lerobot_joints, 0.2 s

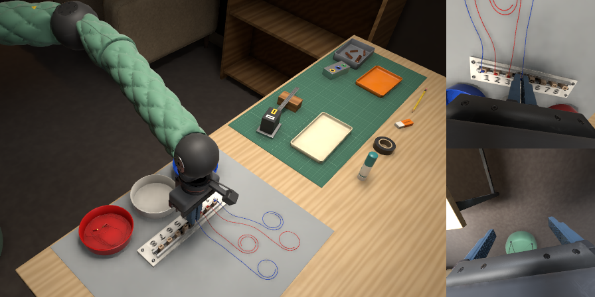R joints 99 39 -87 93 97 -98 54, 831 -179 151, 0 0 -100, 0 -100 0, 110. L joints 100 34 -109 53 104 -84 13, 1025 402 40, 0 0 -100, -8 -100 0, 5. Torso joints 466. Camera 1343 -24 819, -37 60 -71, 80 60 9
{"right_j1.pos": 98.9, "right_j2.pos": 39.4, "right_j3.pos": -86.9, "right_j4.pos": 92.7, "right_j5.pos": 97.2, "right_j6.pos": -98.3, "right_j7.pos": 54.0, "right_grip.pos": 100, "left_j1.pos": 100.5, "left_j2.pos": 34.0, "left_j3.pos": -108.9, "left_j4.pos": 53.5, "left_j5.pos": 104.4, "left_j6.pos": -84.5, "left_j7.pos": 12.8, "left_grip.pos": 4, "t1.pos": 466.4}

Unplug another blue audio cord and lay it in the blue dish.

{"right_j1.pos": 99.0, "right_j2.pos": 39.4, "right_j3.pos": -86.8, "right_j4.pos": 92.8, "right_j5.pos": 97.2, "right_j6.pos": -98.3, "right_j7.pos": 54.0, "right_grip.pos": 100, "left_j1.pos": 101.0, "left_j2.pos": 34.1, "left_j3.pos": -108.4, "left_j4.pos": 53.5, "left_j5.pos": 104.4, "left_j6.pos": -85.2, "left_j7.pos": 12.8, "left_grip.pos": 0, "t1.pos": 466.5}
